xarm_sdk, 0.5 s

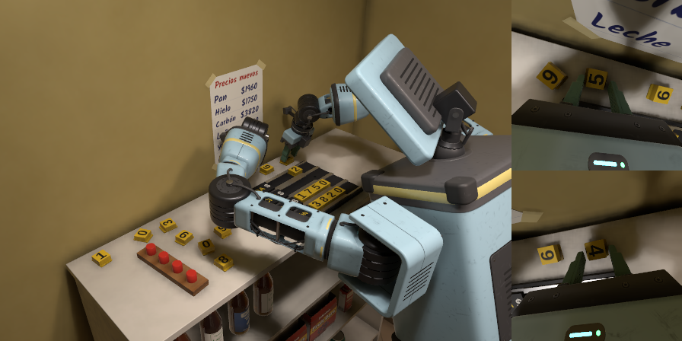R 662 -38 31, 34 6 -94, 17 -99 0, 44. L 635 193 30, 34 5 -94, 17 -98 1, 44. Base. Camera -335 820 766, 70 -50 -52, -59 -81 -1
right.set_servo_cartesian([662.2, -38.0, 30.9, -179.8, -20.4, 9.8])
right.set_gripper_position(338)
left.set_servo_cartesian([634.9, 192.7, 30.1, 179.7, -19.9, 10.1])
left.set_gripper_position(338)
base.move(0.0, 0.0, 0.0)

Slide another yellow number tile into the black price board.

right.set_servo_cartesian([662.2, -38.0, 24.8, -179.8, -20.4, 9.3])
right.set_gripper_position(191)
left.set_servo_cartesian([634.1, 193.2, 23.1, 179.7, -19.9, 10.5])
left.set_gripper_position(191)
base.move(0.0, 0.1, 0.0)
